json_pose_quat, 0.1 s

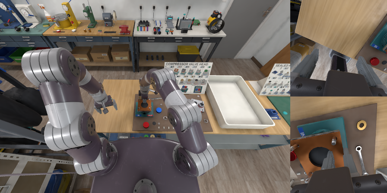R 501 6 105, 0 1 -100, 100 -1 0, 24. L 351 250 215, 1 0 -100, 27 -96 0, 94. Base. Head 0 55. Camera 15 2 852, 57 0 -82, 0 -100 0
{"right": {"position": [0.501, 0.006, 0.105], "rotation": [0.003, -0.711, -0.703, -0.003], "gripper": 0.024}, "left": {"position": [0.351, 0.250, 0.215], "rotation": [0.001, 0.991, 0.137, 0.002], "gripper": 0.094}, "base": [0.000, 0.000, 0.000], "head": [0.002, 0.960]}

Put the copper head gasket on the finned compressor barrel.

{"right": {"position": [0.501, 0.006, 0.103], "gripper": 0.019}, "head": [0.000, 0.960]}
